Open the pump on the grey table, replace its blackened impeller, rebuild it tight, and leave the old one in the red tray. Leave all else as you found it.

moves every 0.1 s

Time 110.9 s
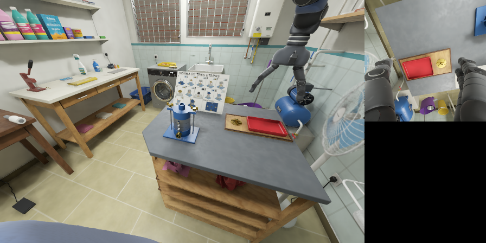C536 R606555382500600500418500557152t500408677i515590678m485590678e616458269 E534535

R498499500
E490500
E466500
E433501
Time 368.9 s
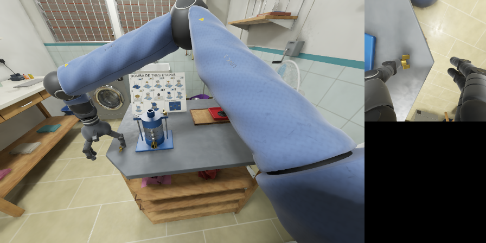C536 R407624355504600502410504457118t500429677i515570678m485570678e506497358 E488536

R493499495
hold
hold
hold
hold
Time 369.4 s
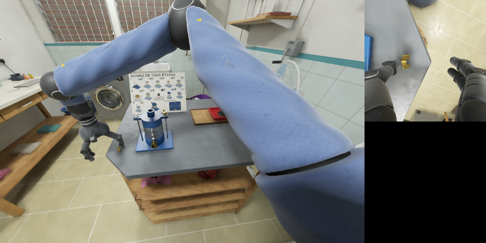C536 R405624355504600502410504457118t500429677i515570678m485570678e504498358 E488536

R504497501t500504500i500496500m500496500
R508494504t500511500i500488500m500488500
R510490505t500511500i500488500m500488500
R510488504t500508500i500488500m500488500e511491500
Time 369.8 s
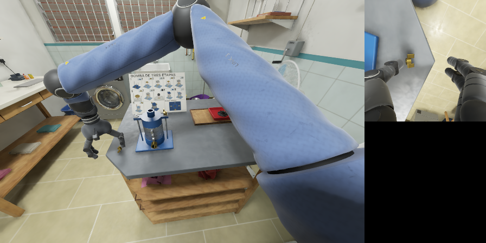C536 R408622356504600502410504457104t500436677i515563678m485563678e508496358 E488536

R510489503500499500500t500505500i500488500m500488500
R509491504t500504500i500488499m500488499
R508495504500499501500t500506500i500488494m500488494
R507497503t500508500i500488488m500488488
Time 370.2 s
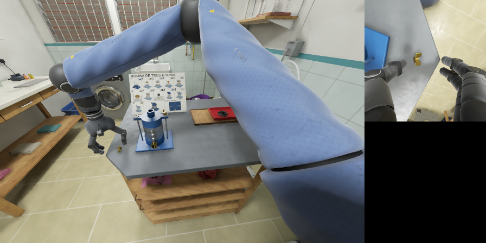C536 R412619358503600502410503456080t500444677i515546676m485546676e513493359 E488536

R507498502500499501500t500509499i500487484m500487484
R506498501499499501500t500511491i500489488m500489488
R505499501499499501500t500512486i500497493m500497493
R505499502t500512484i500498498m500498498
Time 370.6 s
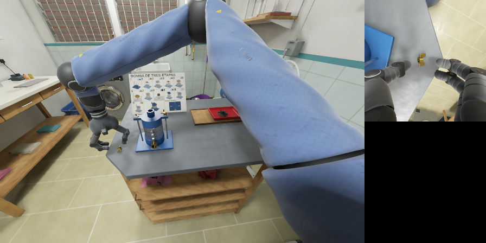C536 R415618359501600501411501455052t500458669i515532661m485532661e517493361 E488536

R505499502500499500500t500510491
R505499502500498501500t500503503i500497500m500497500
R505499501t500494508i500498500m500498500
R505498501t500498501i500499500m500499500
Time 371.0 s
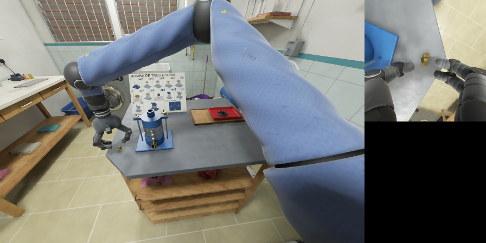C536 R417618360500600501412500453044t500464665i515530660m485531660e520493362 E488536

Rt500503493
hold
Rt500501497
Rt500501499i500498500m500498500
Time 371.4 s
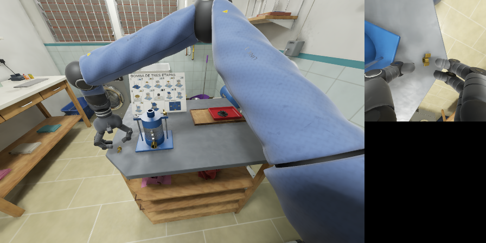C536 R418618361500600501412500453041t500466659i515530660m485530660e521493362 E488536

Rt500502500i500501500m500501500
Ri500501500m500501500
Ri500501500m500501500
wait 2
R494502496500501500500
R488505493499502500500
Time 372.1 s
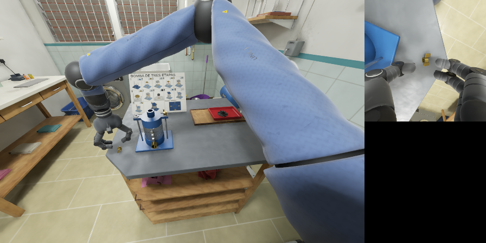C536 R417618360500600501411500454040t500468659i515531660m485531660e520494362 E488536

R484508491499503500500
R483510490500504500500e482509498
R488511493
R495510497
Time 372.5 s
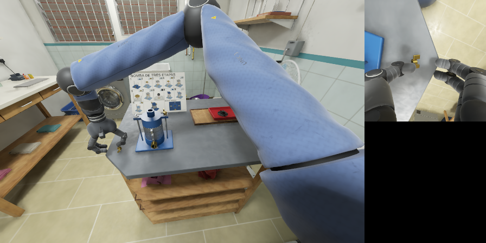C536 R411623357500600500409500458040t500468659i515531660m485531660e514497361 E488536

R501508500
R504505501
R505503502
R505503502t500498501
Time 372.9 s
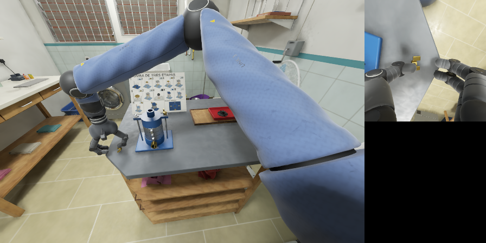C536 R412625358500600500409500458039t500469658i515531660m485531660e514498362 E488536

R505503502
R506502501
R506501501t500499501
R506501502t500498502
